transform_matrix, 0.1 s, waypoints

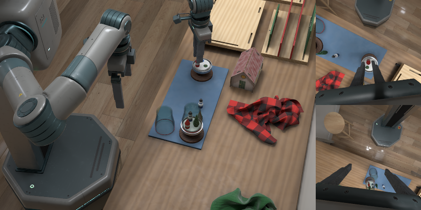R 445 -274 282, 0 0 -100, 0 100 0, 128. L 663 69 113, 0 0 -100, -38 93 0, 25. Camera 704 -1225 1333, -10 64 -76, 99 12 -3
right matrix: -1.000 0.000 -0.002 0.445 0.000 1.000 0.001 -0.274 0.002 0.001 -1.000 0.282; gripper: 0.128
left matrix: -0.925 -0.380 -0.004 0.663 -0.380 0.925 0.001 0.069 0.003 0.002 -1.000 0.113; gripper: 0.025

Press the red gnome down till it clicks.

right matrix: -1.000 0.000 -0.001 0.445 0.000 1.000 0.000 -0.274 0.001 0.000 -1.000 0.282
left matrix: -0.922 -0.388 -0.004 0.663 -0.388 0.922 0.003 0.071 0.003 0.004 -1.000 0.131
